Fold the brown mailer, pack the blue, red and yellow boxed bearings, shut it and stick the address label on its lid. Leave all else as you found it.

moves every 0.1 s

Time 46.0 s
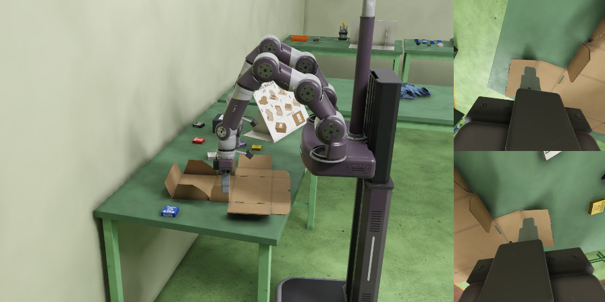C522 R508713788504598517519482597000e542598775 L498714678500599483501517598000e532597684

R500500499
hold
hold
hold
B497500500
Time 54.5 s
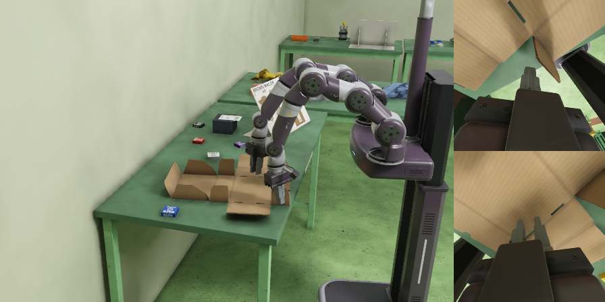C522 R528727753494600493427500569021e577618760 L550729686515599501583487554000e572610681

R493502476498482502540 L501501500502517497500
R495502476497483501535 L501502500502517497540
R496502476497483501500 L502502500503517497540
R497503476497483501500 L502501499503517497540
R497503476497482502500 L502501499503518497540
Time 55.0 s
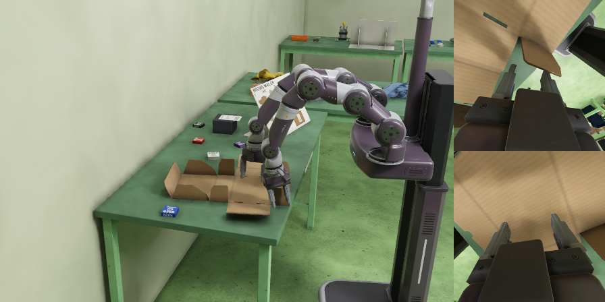C522 R525729738496599486408501538080e575624754 L551730685522598500596479520049e570612681

R497502476497482502500 L502502499503518496540
R496502476498483502500 L502502500502517496516
R497503478498484501500 L501501500502516497500
R499507487498490501500 L501500500502510499500
R501511496
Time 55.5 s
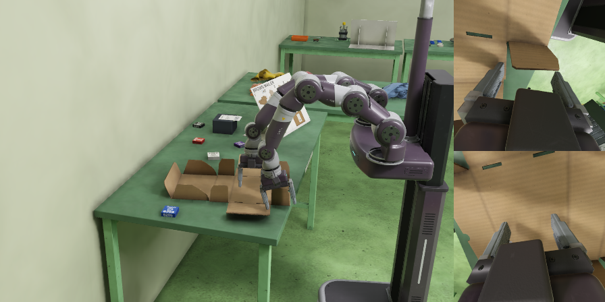C522 R523732726498598482400500510080e574630749 L551731685527596498596473490094e569615681

R501511500 L501499500
R501509501
R501505501
hold
hold
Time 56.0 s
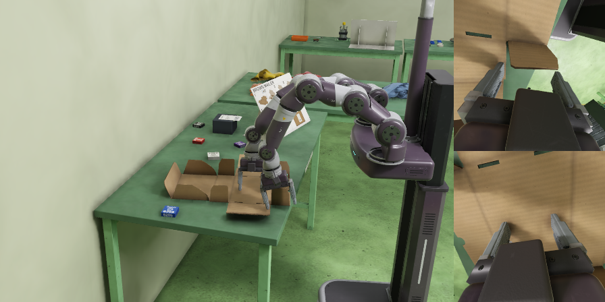C522 R523735726498598481400500510080e574633749 L551731685527596498596473490094e569615681

hold
hold
L500499501
hold
L500500501
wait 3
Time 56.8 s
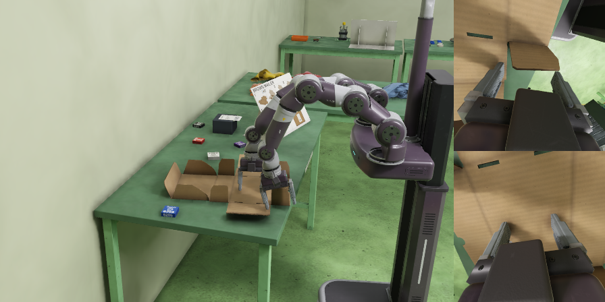C522 R523735726498598481400500510080e574633749 L551731685527596498596473490094e569616681

R501505501 L500500511
R501507501 L500501521
L499502525
L497501524
L491492515500500502500
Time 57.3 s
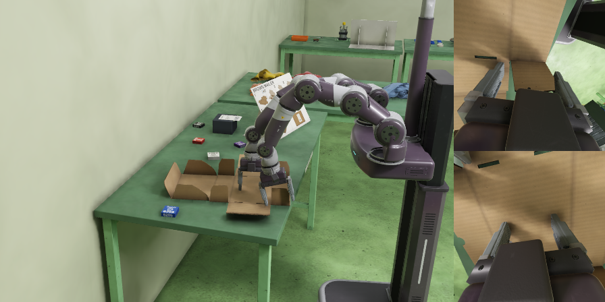C522 R523735726498598481400500510080e574633749 L550732695527596497596473490094e569617688

L485483506500500505500
L482479502501500506500
L482480502501500506500
L479482503501500506500
L478485503501500506500
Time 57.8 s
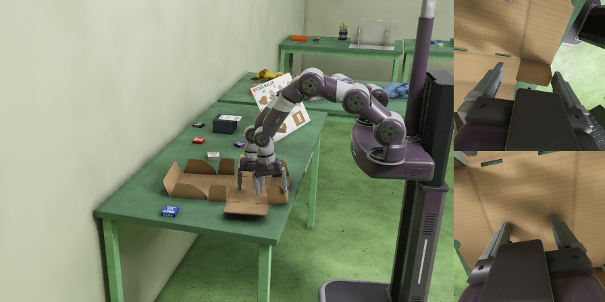C522 R522735726498598481400500510080e573633749 L542723697518598498598482490094e572611688

L475487502501500507500
L472490503501500508500
L469494504501500508500
L468499503501500508500
L467505503501500509500
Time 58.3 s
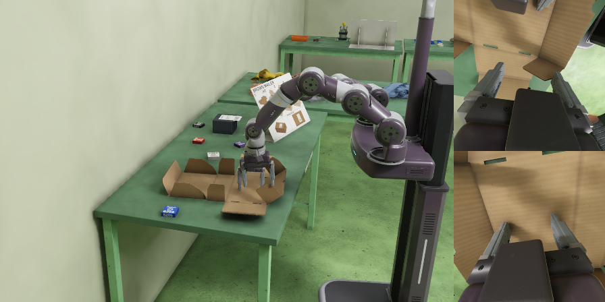C522 R522735727498598481400500510079e573633749 L528716698509600499599491490094e571611687

R503504500 L471510503501500509500
R503485500 L483514501
R504463500500500500461 L494516500
R508448499 L502515499
R517449498
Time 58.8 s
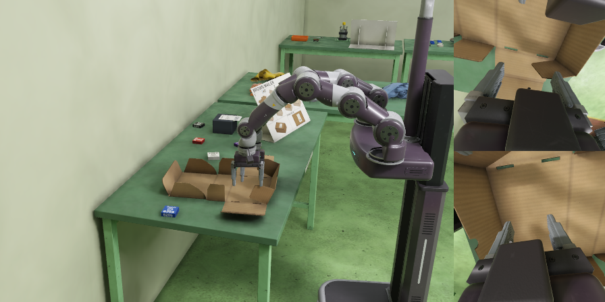C522 R524722727497598481400499510051e577622750 L519717699504600499599496490093e569615687

R528461496
R538477495
R539496496
R534512497500500499480
R521525498
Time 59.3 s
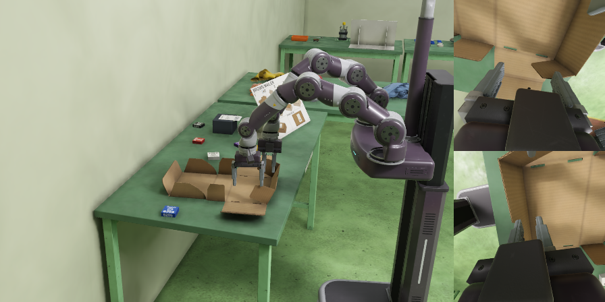C522 R540713725497598481401499510026e586606748 L519716699504600499599496490093e569615687

R509530499501500499480
R502524500
R501513500
R501505500
hold
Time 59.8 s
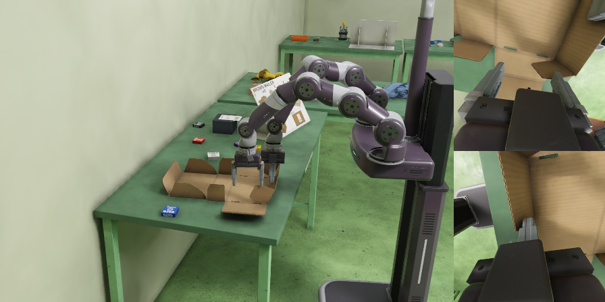C522 R544725724498598482400500510000e583613747 L519716699504600499599496490093e569615687

hold
L503515500
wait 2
R498479497499503500500 L503510500501503504500
R496461493499506500540 L502506501501506505500
R497466494500505500540 L499506501
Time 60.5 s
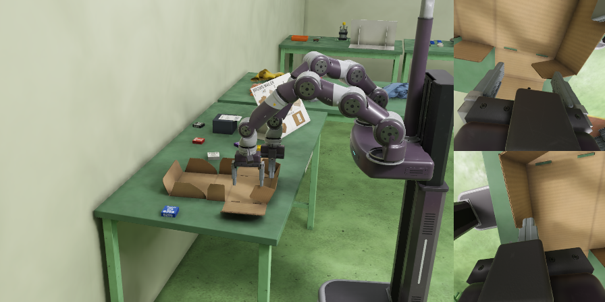C522 R543717723497598481401500514005e586607747 L519716699503600499599497486094e569614687

R500482498500502500540 L495507501
R499493500500500500519 L491509501
R499499500 L489510501
R500503500 L490510501
R501507499500500500485 L491510501
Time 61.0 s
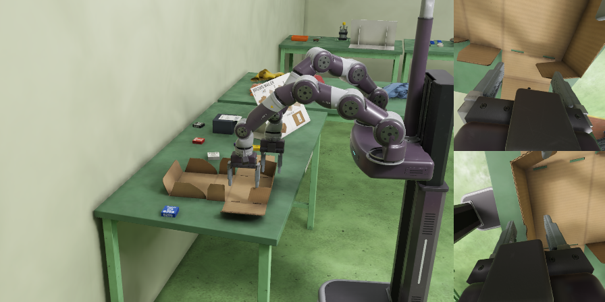C522 R542713723497598481401500516055e588605747 L515718700501600500599499485094e567618688

R501519500
R500529501500500500460 L500506500
R500526501
R500517500e490511497 Le499503500
R503514500
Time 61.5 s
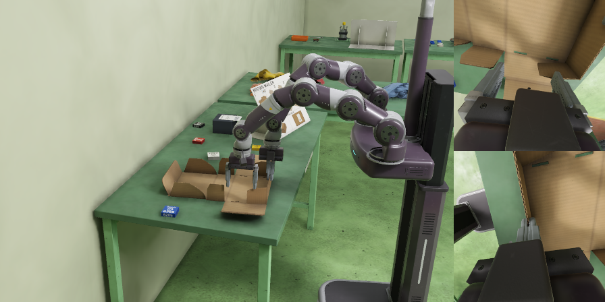C522 R541721723496598481401499516002e584611746 L513719700500600500599500484093e567620688

hold
hold
R503510500 L501492500
R503506500 L498482501500501501500
R503505500 L482482504501501506500
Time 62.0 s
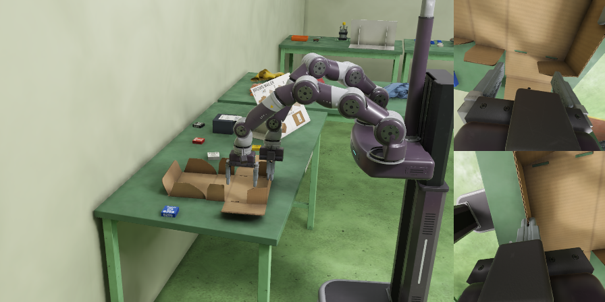C522 R542721723496598481401499516002e583610746 L513715701499600500599501484094e568618688

L465492506502500511500
L456500507502500514500
L455506507502500515500
L463515506502500513500
L474525504502500510500
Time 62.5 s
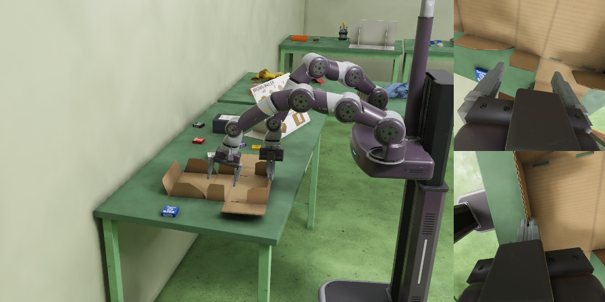C522 R542721723496598481401499516002e583610746 L492717704477597504596523484094e564627688

L486536502
L497539500
L510520498500500499500
L519496497499500496500
L521483497499500494500
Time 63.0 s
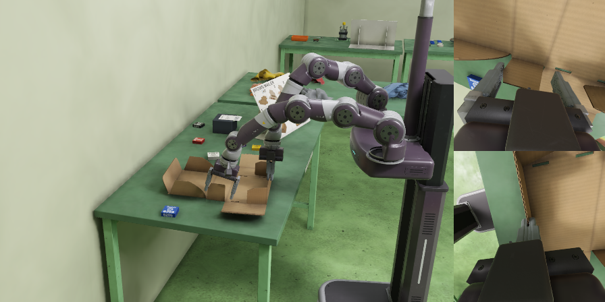C522 R542721723496598481401499516002e584610746 L492728704475597504596525484094e563634689

L522483497499500493500
L522485496499500493500
L523488496499500493492
L528494495498500492500
L531498495498500490492
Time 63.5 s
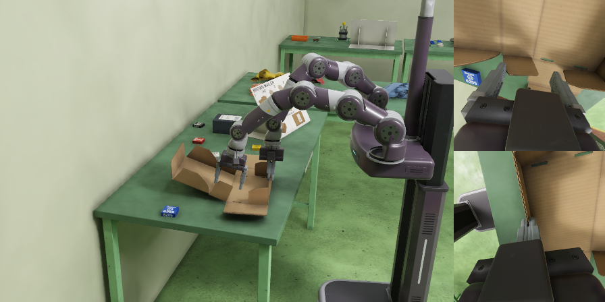C522 R542721723497598481401500514002e583610746 L501718703484599503597517484088e566622688

L532502495499500490500
L533507494499500489492
L533512494498500489500
L530516495498500489500
L519515497
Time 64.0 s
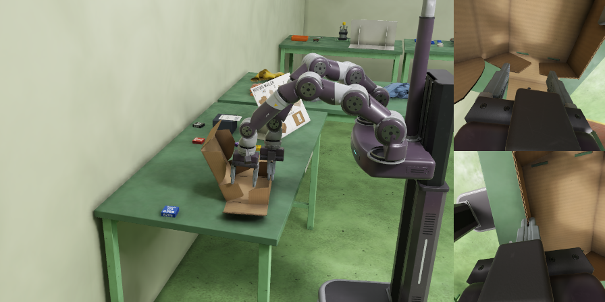C522 R542721723496598481401499514002e583611746 L516717700495600501599506484074e570615688

L508513498
hold
hold
L503508499499498496492
L505505498499497496483
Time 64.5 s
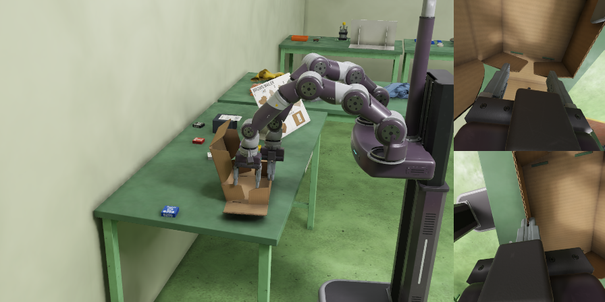C522 R542721723496598481401499514002e583611746 L518718700496600501599504484070e570615688

L506505498
L507505499500499497492
R501502500 L507507499
R501499500501501500538 L506507499500500498494
R500498500 L505508499
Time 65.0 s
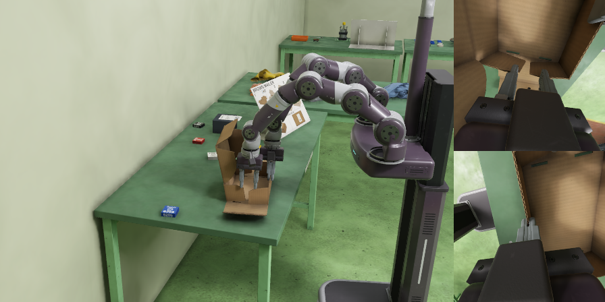C522 R542721723497598481401500514010e583610746 L520719699498600501599502486043e570614687

R500495500 L503507500
R501482500500501500500 L503508500
R502470503500501500460
R507475520500501500500 L504508500
R511487537500503500500
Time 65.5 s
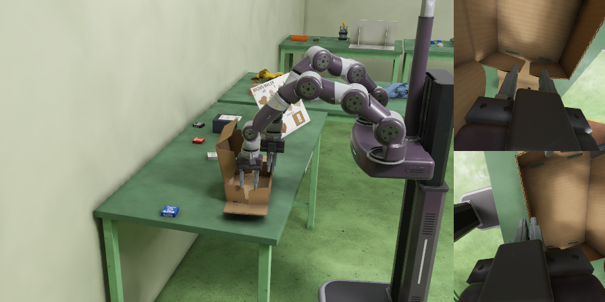C522 R543712726496598482401499516000e587603749 L520719699498600501599502486042e570614688

R512494541499509499500
R511495536498515499500
R510496532498518499500
R509496532498518499500
R507497533498518499500
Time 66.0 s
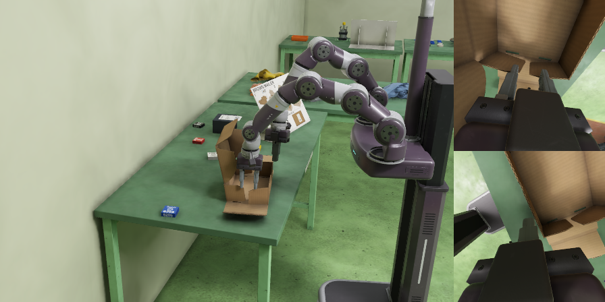C522 R548709745492597479409502541000e591596761 L520719700498600500599502486042e570614687

R504499533499518499500
R502500533499518499500
R500501533498518499500
R498502533498519499500
R497503533498518499500
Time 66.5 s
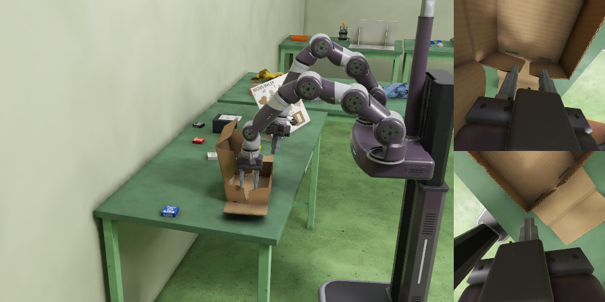C522 R549710764487597478428506569000e593596772 L520719700498600500599502486042e570614687

R497503533498518499500
R496503532498518499500
R496503532499518499500
R496503533499518499500
R497503533498518499500
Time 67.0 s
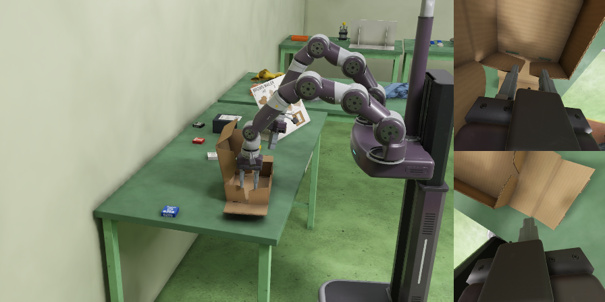C522 R546711782482596480456510589000e592598783 L520719700498600500599502486042e570614687

R496502533498518500500
R496503532499519500500
R495505531499519499500
R492510529498518499500 L503508499
R489515524498518499500
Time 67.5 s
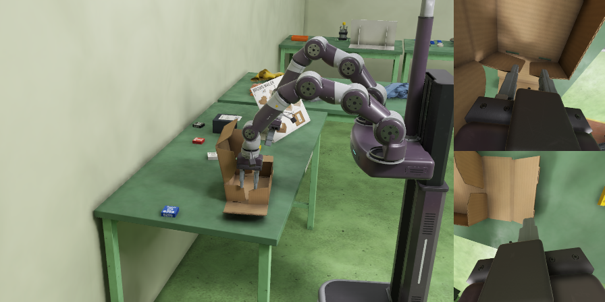C522 R543715799477596483489515598000e592603793 L520719700498600500599502486042e570614687

R485521516499518500500
R483526508499517500500
R483534503499511500500
R485538500500505500500
R491526499
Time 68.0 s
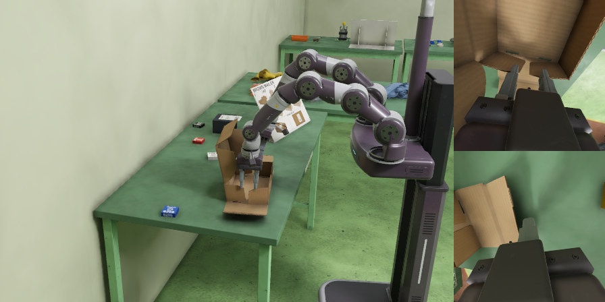C522 R534731804474596486513517598000e584618797 L520719700498600500599502486042e570614687

R497509499
hold
hold
hold
hold
R499500498
